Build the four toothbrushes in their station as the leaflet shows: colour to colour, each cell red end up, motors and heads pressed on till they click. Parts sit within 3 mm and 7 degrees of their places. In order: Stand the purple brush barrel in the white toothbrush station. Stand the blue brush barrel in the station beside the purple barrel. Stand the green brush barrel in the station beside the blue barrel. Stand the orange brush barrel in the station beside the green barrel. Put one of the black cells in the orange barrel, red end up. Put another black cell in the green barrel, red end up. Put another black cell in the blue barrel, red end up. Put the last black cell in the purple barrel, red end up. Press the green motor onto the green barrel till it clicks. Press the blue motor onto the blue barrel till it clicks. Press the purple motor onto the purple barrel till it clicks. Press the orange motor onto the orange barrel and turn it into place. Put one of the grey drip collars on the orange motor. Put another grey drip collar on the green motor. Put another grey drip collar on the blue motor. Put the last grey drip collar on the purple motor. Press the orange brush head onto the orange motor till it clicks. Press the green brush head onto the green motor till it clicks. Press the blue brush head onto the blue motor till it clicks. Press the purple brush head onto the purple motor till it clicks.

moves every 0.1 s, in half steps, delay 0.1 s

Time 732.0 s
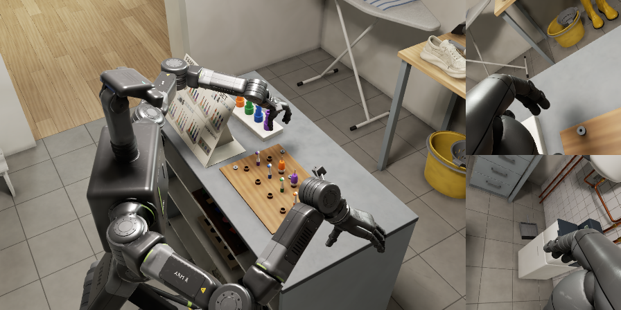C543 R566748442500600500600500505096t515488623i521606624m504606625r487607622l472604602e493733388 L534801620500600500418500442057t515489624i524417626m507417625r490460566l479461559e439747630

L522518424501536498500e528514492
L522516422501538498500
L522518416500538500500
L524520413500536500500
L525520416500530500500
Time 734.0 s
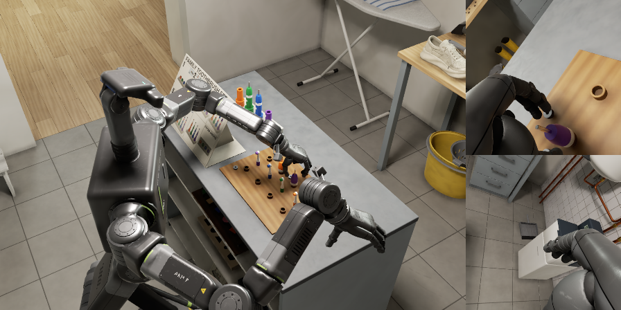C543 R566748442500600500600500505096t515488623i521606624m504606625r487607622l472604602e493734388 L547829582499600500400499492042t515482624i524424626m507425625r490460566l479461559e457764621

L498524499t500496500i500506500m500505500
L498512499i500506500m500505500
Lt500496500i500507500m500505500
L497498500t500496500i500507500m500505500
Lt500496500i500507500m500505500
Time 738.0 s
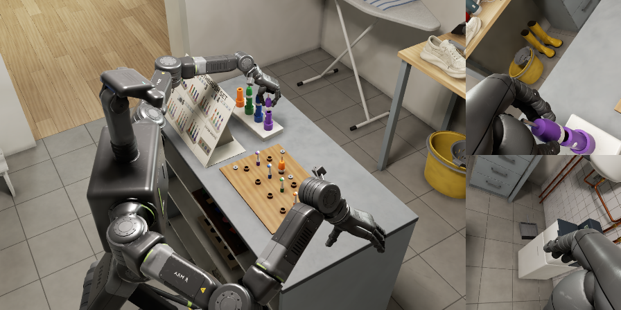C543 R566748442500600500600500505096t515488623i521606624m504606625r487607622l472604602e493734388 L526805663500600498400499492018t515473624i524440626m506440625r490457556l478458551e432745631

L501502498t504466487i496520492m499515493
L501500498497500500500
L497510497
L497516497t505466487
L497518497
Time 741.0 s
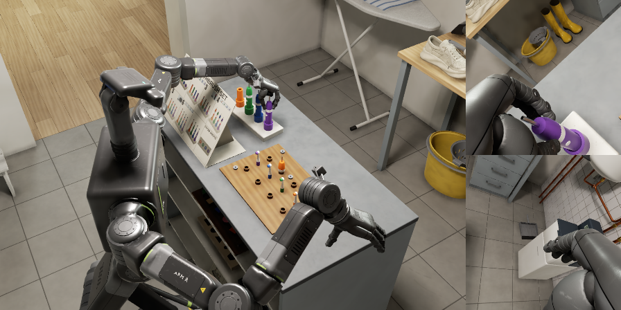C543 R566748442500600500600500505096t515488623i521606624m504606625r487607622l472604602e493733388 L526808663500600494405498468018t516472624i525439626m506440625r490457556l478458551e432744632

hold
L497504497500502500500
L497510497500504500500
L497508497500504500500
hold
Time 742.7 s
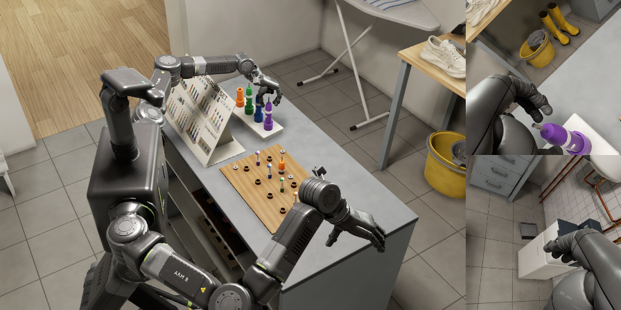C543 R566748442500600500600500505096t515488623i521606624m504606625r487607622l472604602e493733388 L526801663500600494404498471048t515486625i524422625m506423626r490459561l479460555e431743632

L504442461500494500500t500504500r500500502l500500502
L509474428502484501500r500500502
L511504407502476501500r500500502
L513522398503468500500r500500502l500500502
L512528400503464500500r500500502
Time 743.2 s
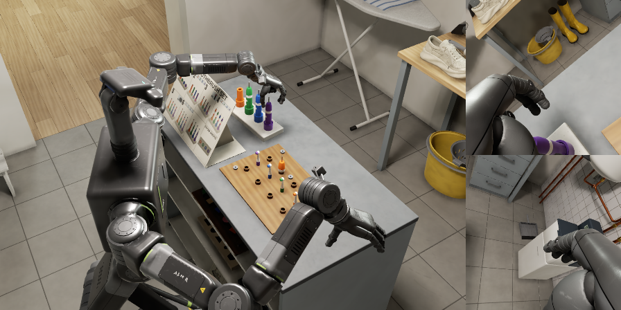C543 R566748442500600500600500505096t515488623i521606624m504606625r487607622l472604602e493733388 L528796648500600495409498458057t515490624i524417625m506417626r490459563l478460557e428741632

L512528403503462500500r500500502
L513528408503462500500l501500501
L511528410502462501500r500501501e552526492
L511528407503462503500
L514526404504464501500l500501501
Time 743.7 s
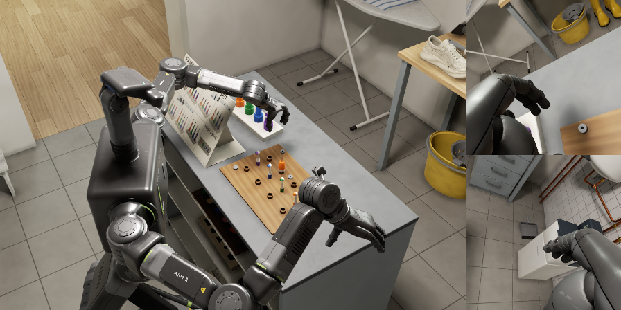C543 R566748442500600500600500505096t515488623i521606624m504606625r487607622l472604602e493733388 L532804623501600498429499430057t515490624i524417625m506417626r490460566l479460559e436746631

L513528408502468501500
L511526417502474501500
L508522436502480501500
L505522451502488501500
L501524472
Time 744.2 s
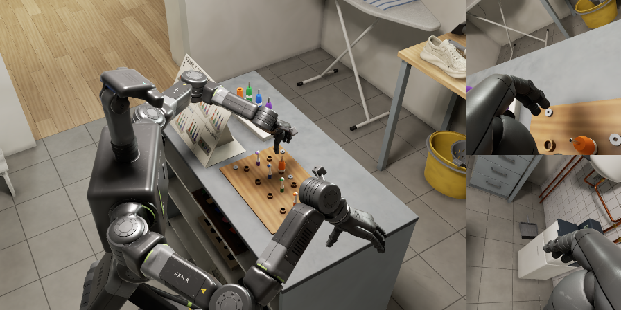C543 R566748442500600500600500505096t515488623i521606624m504606625r487607622l472604602e493733388 L535812602500600500448501414057t515490624i524417625m506417626r490460566l479461560e455757623

L500524484499498502500
L500516494
L498504499500500500500
hold
hold
L497514500t500495500i500505500m500505500e503496500
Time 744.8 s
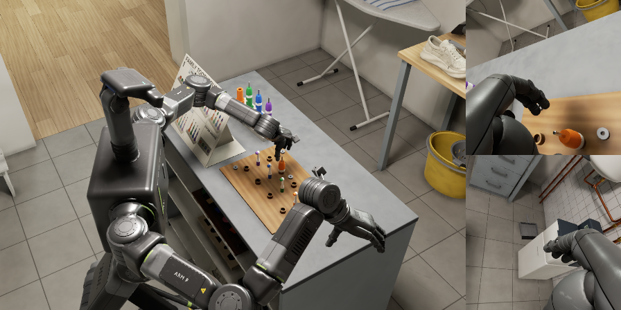C543 R566748442500600500600500505096t515488623i521606624m504606625r487607622l472604602e493733388 L536816600500600500449500414057t515490624i524417625m506417626r490460566l479461560e457759622

L497532500e501504498
L499546502t500495500i500505500m500505500
L497550500t500496500i500505500m500505500
L498548499t500496500i500505500m500506500
L498544499t500496500i500505500m500505500
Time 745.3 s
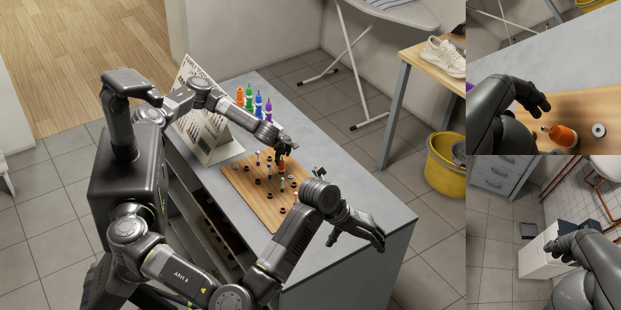C543 R566748442500600500600500505096t515488623i521606624m504606625r487607622l472604602e493734388 L535826600500600500449500414045t515484625i524424625m506424626r490460566l479461560e457762621

L498536499t500496500i500504500m500506500
L498526499t500496500i500504500m500506500
L497512497t500496500i500504500m500506500
L497502497t500495500i500504500m500506500
Lt500495500i500504500m500506500
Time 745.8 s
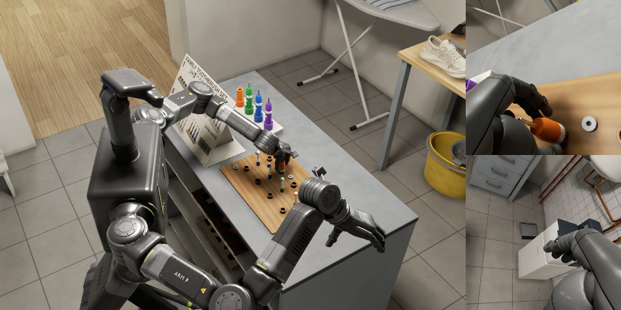C543 R566748442500600500600500505096t515488623i521606624m504606625r487607622l472604602e493734388 L535834600500600500449500414031t515478625i524431625m506433626r490460566l479461560e458765620

Lt500495500i500504500m500506500
Lt500495500i500504500m500506500
Lt500499499i500504500m500501499
Li500504500
L498496499i500505500m500500499
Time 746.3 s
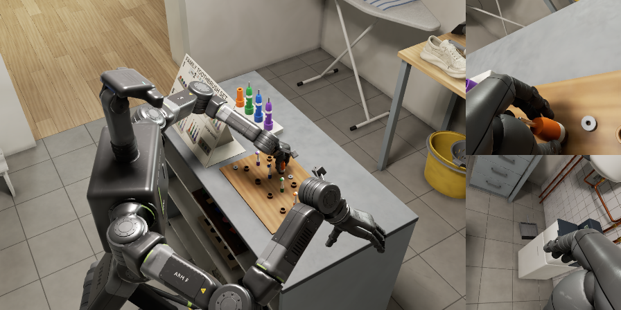C543 R566748442500600500600500505096t515488623i521606624m504606625r487607622l472604602e493734388 L535833600500600500449500414022t516474625i524436625m506438626r490460566l479461560e458765620

L498484499t500492499i500501500m500505499l500500499
L497468500t501487498i499503499m500507498r500500497l501500497
L495452509
L490442521500502500500t501488497i499505498m500507497r500500497l501499497
L482438543500504500500r500500497l501499497
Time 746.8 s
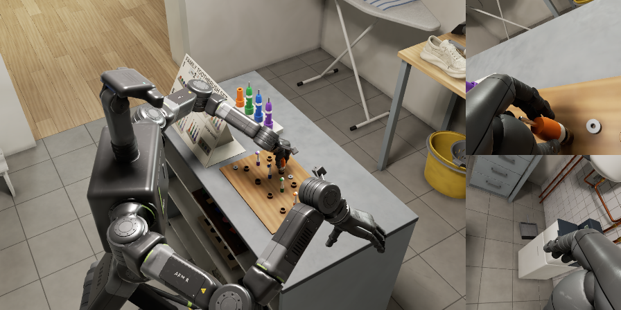C543 R566748442500600500600500505096t515488623i521606624m504606625r487607622l472604602e493734388 L535828601500600500449500414020t516473624i524437626m506439626r490460564l479461557e457763621

L472438563500506500500r500500497
L466442579500508500500r500500497l500500498
L464446588500510500500r500500497l500500498
L463450592500510500500
L462452591500510500500r500499498l500499498
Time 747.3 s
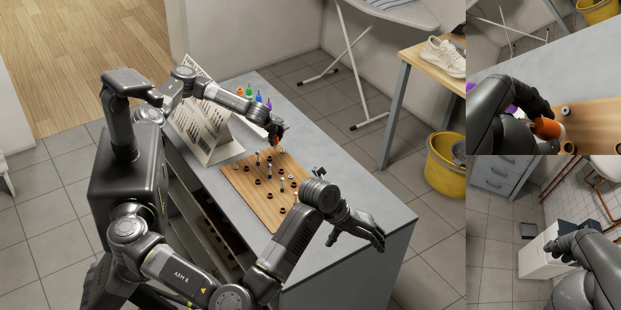C543 R566748442500600500600500505096t515488623i521606624m504606625r487607622l472604602e493734388 L528812621500600500443500418019t516473624i524437625m507439626r490460559l479460553e439749630

L462452591500510500500t500488497
L463452589500512500500t500487497m499508497r500499498
L463452592500512500500t500486497i499506498r499499499l500499499
L463452592501512498500t501485496
L462452591501512498500t501484496i499507498m499509496r499499499l500499499
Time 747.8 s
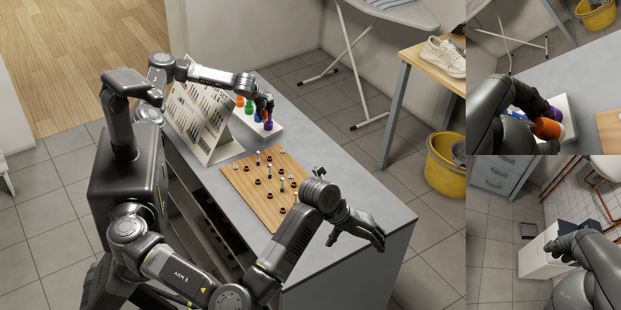C543 R566748442500600500600500505096t515488623i521606624m504606625r487607622l472604602e493734388 L519801643499600500435500424019t516473624i524437625m506439626r490459557l479459552e425740632

L460452592500514500500r500498499
L463454589500514500500m500509496
L462456591501512498500e474494499
L462462594501512498500
L461468595500512500500
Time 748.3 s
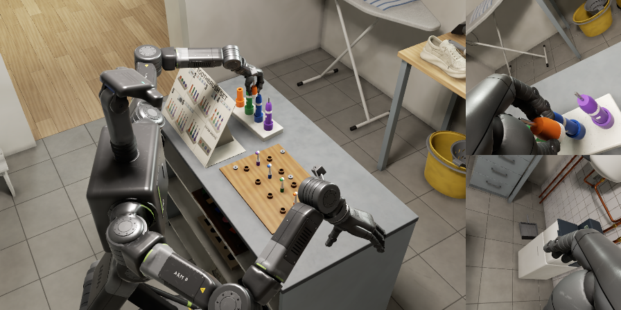C543 R566748442500600500600500505096t515488623i521606624m504606625r487607622l472604602e493734388 L509790668500600500427500432019t516472624i524437625m506439625r490457556l478458551e415734632

L459478597502512501500
L462490597501510498500
L463512592501510498500
L467534582502510501500
L475552560502508501500
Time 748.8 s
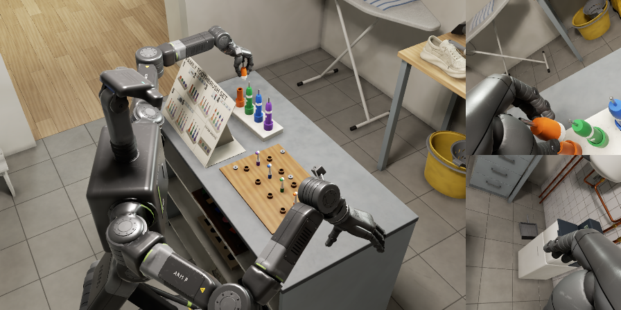C543 R566747442500600500600500505096t515488623i521606624m504606625r487607622l472604602e493734388 L499787694501600499420500439019t516472624i524437625m506439625r490457556l478458551e418736632

L483560538
L490552518503502500500
L493538505503502500500
L496528499
L497522497
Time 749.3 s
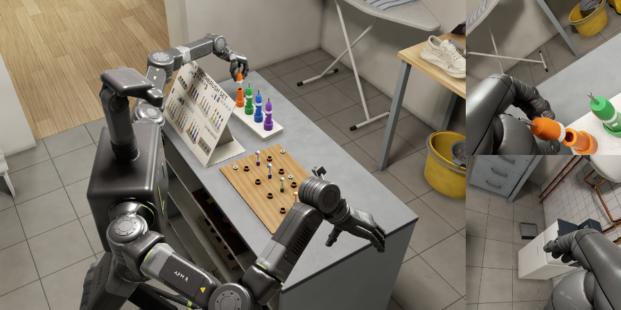C543 R566748443500600500600500505096t515488623i521606624m504606625r487607622l472604602e493734388 L496801704500600500418500443019t516472624i524437625m506439625r490457556l478458551e425740632

L498512499
hold
hold
hold
L498496496
hold
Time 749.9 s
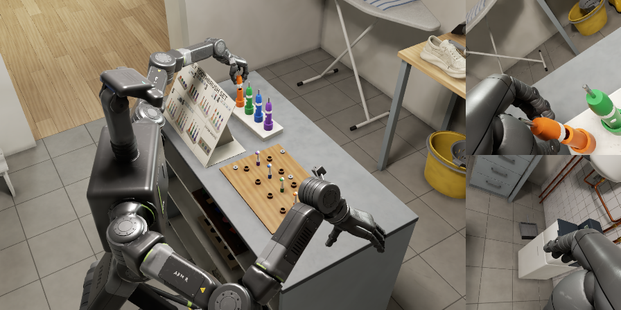C543 R566748442500600500600500505096t515488623i521606624m504606625r487607622l472604602e493734388 L495804704500600500418501443019t516472624i524437625m506439625r490457556l478458551e426741632

L500500497499502502500t502476492i498511496m499513494l500500501
L503504500499502504500t503468487i497515494m499517491
L506506500499500504500t504467486
L501504498t504466486i497516494m499518491
L500506497l500500499
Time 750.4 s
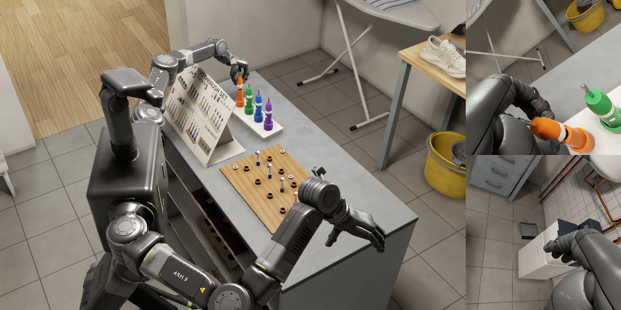C543 R566748442500600500600500505096t515488623i521606624m504606625r487607622l472604602e493734388 L496806704498600499417498444018t516471624i524437625m507439625r490457556l478458551e429743632

L497512497
L497516497
L497516497
L500514497
L500512497
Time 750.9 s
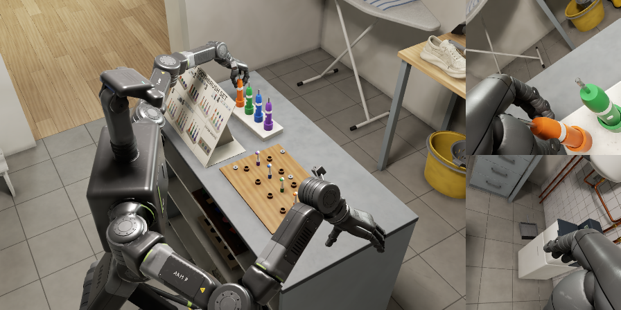C543 R566748442500600500600500505096t515488623i521606624m504606625r487607622l472604602e493734388 L496809704498600499417498444018t516472624i524438625m508439626r490457556l478458551e430744632

L500516494
L500522494t503467486m497519490
L500528497
L500532497t503466486m498518492
L500534497
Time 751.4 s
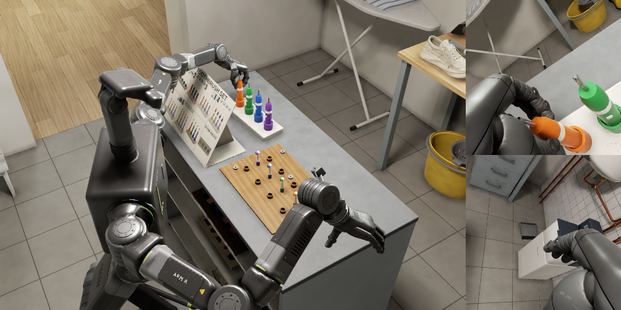C543 R565748442500600500600500505096t515488623i521606624m504606625r487607622l472604602e493734388 L496810704500600500418500443018t516472624i524438625m506440625r490457556l478458551e431745632

hold
hold
hold
L502528494
L502518494
L501506496
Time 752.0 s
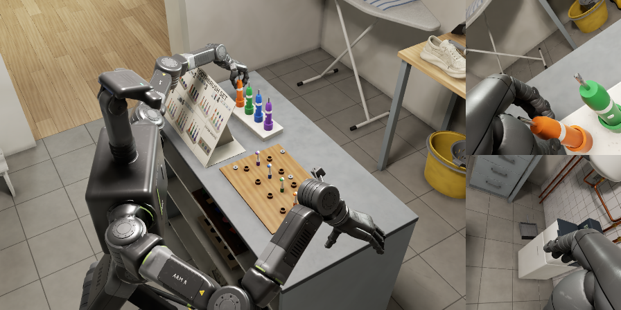C543 R565748441500600500600500505096t515488623i521606624m504606625r487607622l472604602e493734388 L496810704500600501418500443018t517472624i524438625m508439625r490457556l478458551e431745632

L501496496
L501490496
L501486496
L500486494500492500500
L498488493500476500500
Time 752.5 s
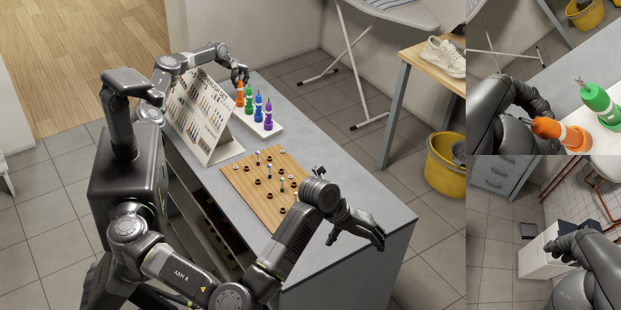C543 R566747443500600500600500505096t515488623i521606624m504606625r487607622l472604602e493734388 L496810705498600500418498444018t517472624i524438625m509439626r490457556l478458551e430744632

L497492495500466500500
L497494497500462500500
L497496497500462500500
L498496496498462499500
L498496496498460499500
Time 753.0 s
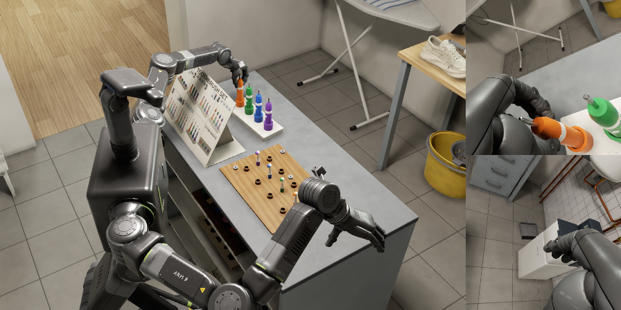C543 R566748442500600500600500505096t515488623i521606624m504606625r487607622l472604602e493734388 L496809704498600499439498421018t516472624i524438625m509439626r490457556l478458551e427742632

L498496496500460500500
L498496496500462500500
L498496496500462500500
L500496497500462500500
L500496497498462499500
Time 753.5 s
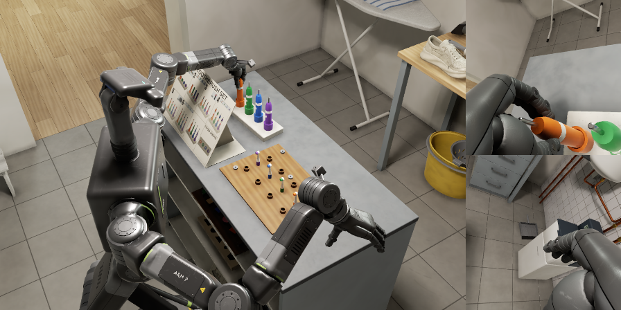C543 R566748442500600500600500505096t515488623i521606624m504606625r487607622l472604602e493734388 L495809704498600499468499405018t516472624i524438625m509439626r490457556l478458551e428742632

L498498496498460499500
L498498496500462500500
L500496494500462500500
L498496496500462500500m496519490
L498496496500470500500
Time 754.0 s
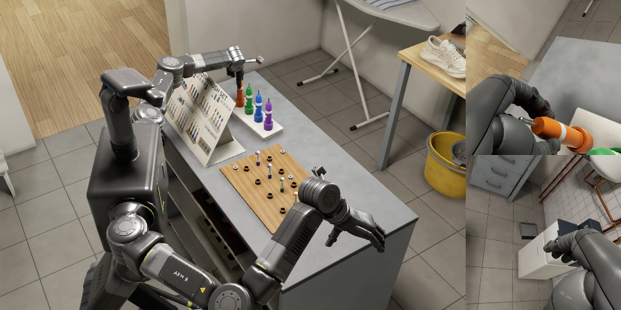C543 R566748442500600500600500505096t515488623i521606624m504606625r487607622l472604602e493734388 L495809704499600498503498400018t516472624i524438625m509439626r490457556l478458551e434745631

hold
Lt504467486m501516492
L497496497500500500500t503470488i498516495m502513494
Lt502476492i498512496m502510495
Li498513496
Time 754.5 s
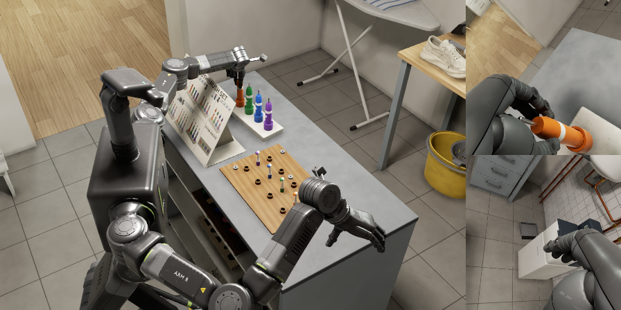C543 R566748442500600500600500505096t515488623i521606624m504606625r487607622l472604602e493734388 L495809704500600498516499401017t517471624i524437625m505441625r490457556l478458551e438746631

Lt501475491
L500500497t501474491i497514495m500512494
L500508497t501473490
L498510499i497515495m500513494e508498499
Lt501472490
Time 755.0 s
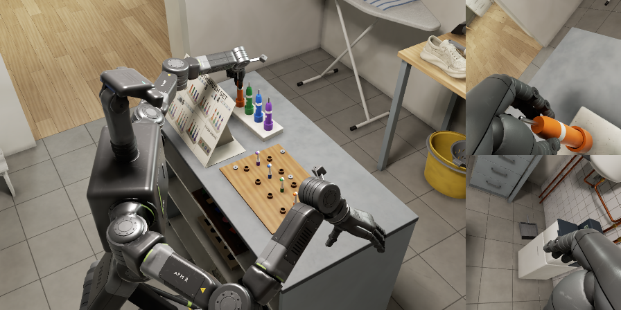C543 R566748442500600500600500505096t515488623i521606624m504606625r487607622l472604602e493733388 L496810704499600498516499401017t516471624i524437625m505441625r490457556l478458551e439747630

Lt502470488i497516494m500514493
Lt502469488i497517494m500515493
Lt502467486i497518493m500516492
Lt501483495i499509497m501508497
Lt501500500i499500500m501500500
L498498496t500501500i500499500m500499500
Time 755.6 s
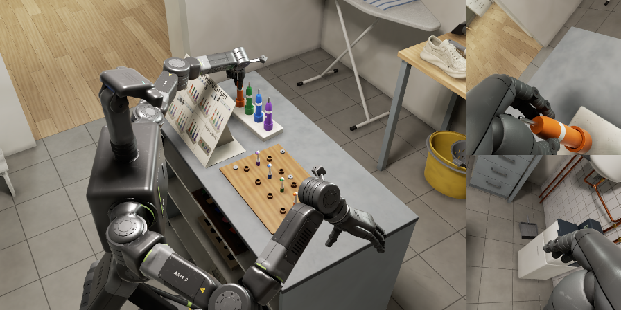C543 R566748442500600500600500505096t515488623i521606624m504606625r487607622l472604602e493733388 L496810704500600498516499401017t516471624i525437625m505441625r490457556l478458551e439746630

Lt500501500i500498500m500498500
L498498499t500501500i500498500m499498500
L498498499t500502500i500497500m500497500
L498498499500516500500t499507500i499493500m500489500r500502503l501501503
L497496497500546500500t499505500i499494500m501490500r500503504
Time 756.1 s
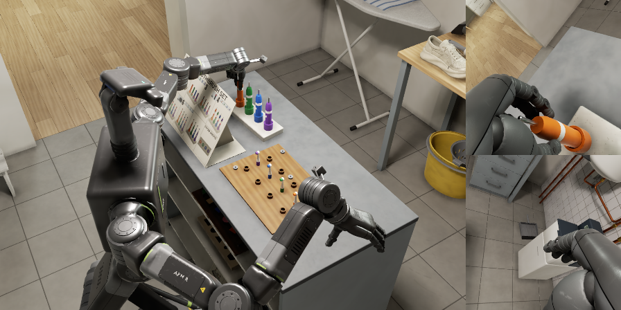C543 R566748443500600500600500505096t515488623i521606624m504606625r487607622l472604602e493733388 L496810704500600498515498401024t516475625i524433625m505437625r490457556l478458551e438746631

L497494497500570497500t499502500i499497500m501493500r500501505l501502506
L497494497500576497500r500501503l500501504
L497496497500576497500l500500503
L497496497500572497500r500500502l500500502
L498496499500568497500r500500502
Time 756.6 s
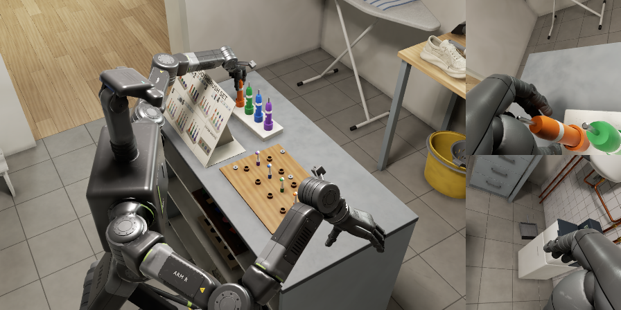C543 R566747442500600500600500505096t515488623i521606624m504606625r487607622l472604602e493733388 L496810703499600498461498408034t515478625i523429625m506428625r490460561l478460557e428742632

L500496500500564497500r500500502l500500502
L500496500500562497500r500500502
L500494497501544498500r500500502l501500501
L498496496501522498500r500500502
L498496496
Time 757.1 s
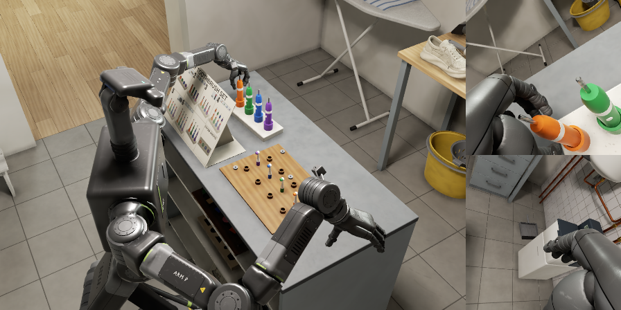C543 R566748443500600500600500505096t515488623i521606624m504606625r487607622l472604602e493733388 L496810704500600498418499443034t515478625i523429625m506428625r490460565l478460559e429744632

Ll500501500
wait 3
L497498497
hold
hold
L500498497t500498500i500501500m501501500
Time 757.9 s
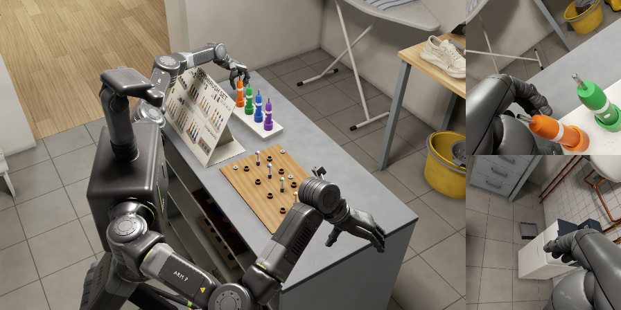C543 R566748442500600500600500505096t515488623i521606624m504606625r487607622l472604602e493733388 L495810704500600498417499444034t515478625i523429625m506428625r490460566l478461559e429744632

L500500497t500495500i500505500m501505500
Lt500495500m500505500
Lt500495500i500505500m500505500
Lt500495500i500505500m500505500
Lt500495500i500505500m500505500
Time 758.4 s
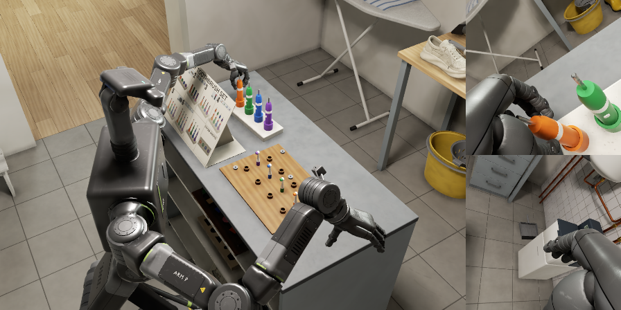C543 R566748442500600500600500505096t515488623i521606624m504606625r487607622l472604602e493733388 L496811704500600498417499444023t515472625i523434626m506434625r490460566l478461559e430744632

Lt500501500i500500499m500506500
Lt500495499i500503499m500502499
Lt501488497i499505499m500503498r500500498l501499498
L497498497500496500500t501483495i499507498m500504497r500500497
L497496497500484500500t501488497i499506499l501500497
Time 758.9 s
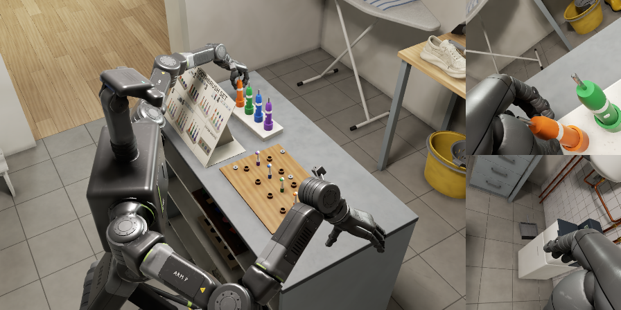C543 R566748442500600500600500505096t515488623i521606624m504606625r487607622l472604602e493733388 L496811704500600498417499444020t515471625i524435626m507436626r490460565l479461558e430744632

L497496497500470500500t501488497i499508498m499506498r500500497l500500498
L500496497500462500500m499507498r500500497l500500498
L500496497500460500500l500500498
L497496497500460500500t502487497r500500497l501499498
L497496497500460500500t502486496i499508498l500499498
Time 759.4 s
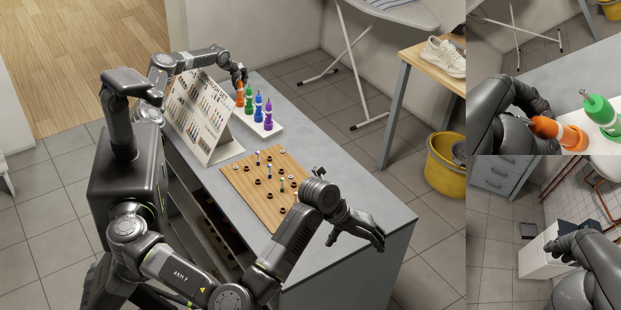C543 R566748442500600500600500505096t515488623i521606624m504606625r487607622l472604602e493733388 L495811704500600498440499420019t515471625i524436626m506437625r490460560l479460554e426742632

L498496499500460500500t502485496r500499497l500499498
L500496497500460500500l500500498
L500496497500460500500i498509497l500499498
L498496496500460500500t502484495m500507497r499499499
L497496497500460500500
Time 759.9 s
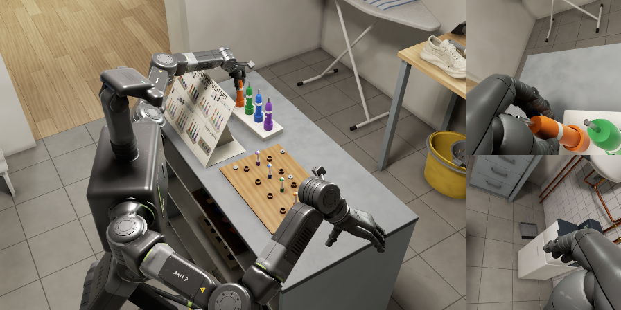C543 R566748442500600500600500505096t515488623i521606624m504606625r487607622l472604602e493733388 L495811704501600498469499405019t515471625i524436626m506437625r490459557l478459552e427742632

L498498496500460500500r500499499
L500498497500462500500r500499499
L498496499500462500500t502483495
L497496497500460500500
L498496496502464501500
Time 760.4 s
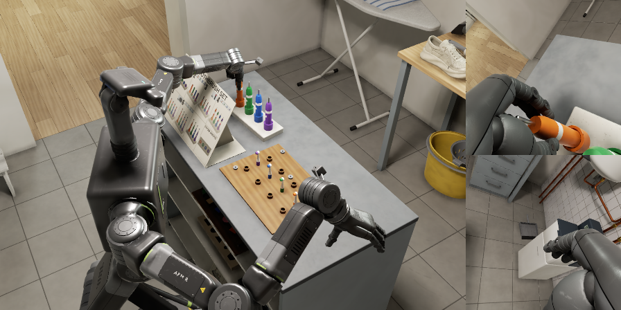C543 R566748442500600500600500505096t515488623i521606624m504606625r487607622l472604602e493733388 L495811704502600499505498400019t515471624i524436625m506437625r490458556l478458551e433745631

L498496496502478501500
L497496497500492500500
hold
hold
hold
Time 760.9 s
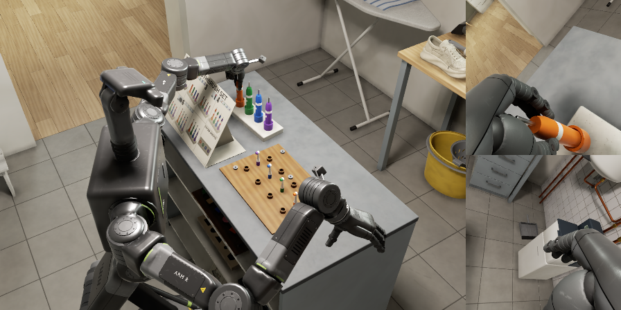C543 R566748442500600500600500505096t515488623i521606624m504606625r487607622l472604602e493733388 L495811703502600499519499402019t515471624i524436625m506437625r490458556l478458551e437747631

Lt502487497i499507498m500505498
L500494497t501496499i500502499m500502499
Lt500501500i500499500m500499500
Lt500501500i500499500m500499500
L497492497t500502500i500498500m500498500
L497486497t500502500i500498500m500498500
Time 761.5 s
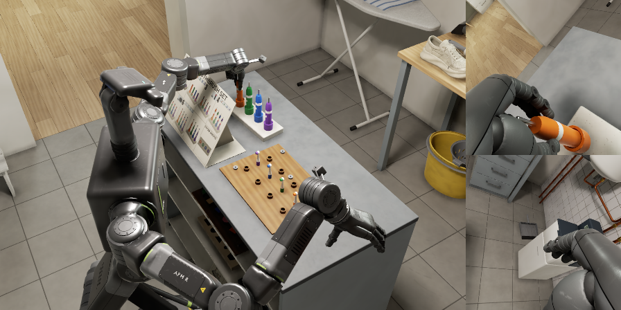C543 R566748442500600500600500505096t515488623i521606624m504606625r487607622l472604602e493733388 L495810703502600499518499402022t515473625i524435626m506435626r490458556l478458551e437747631

L498472499t500505500i500495500m500494500r500501501l500501501
L500458497i500495500r500503503l500500503
L497444497r500501506l500501503
L497438497i500499500r500501505l501503504
L498440499l501502505
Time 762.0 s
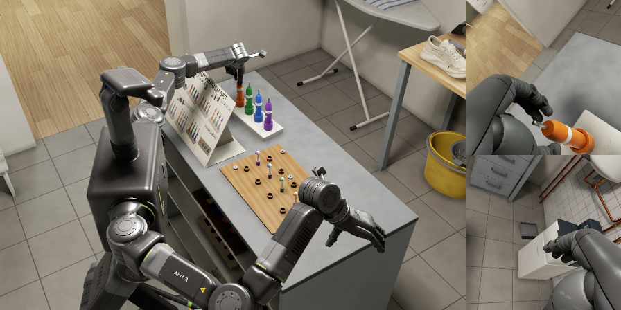C543 R566748442500600500600500505096t515488623i521606624m504606625r487607622l472604602e493733388 L495803703502600499518499402033t515477625i524429626m506429626r490460559l478459554e436745631

L500446497r500500502l500500503
L497452497r500500502l500499503
L497460497r500500502l500500502
L498474499r500500502
Lr500500502
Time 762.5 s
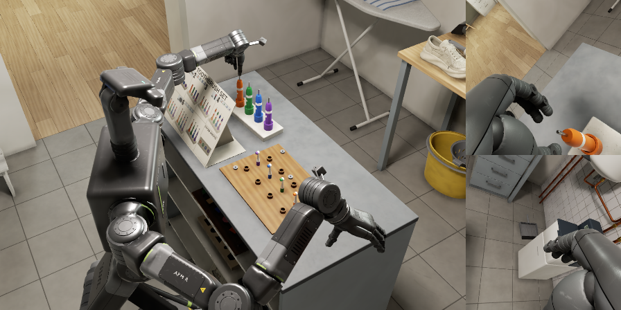C543 R566748442500600500600500505096t515488623i521606624m504606625r487607622l472604602e493733388 L495789703502600499518499402034t515478625i524429626m506429626r490460564l478460559e435742631

hold
hold
Lt500501500i500498500m500500499
Lt500508501i498490502m499509495
Lt500520501i496477501m499522478
Lt500529499i496471499m500526459
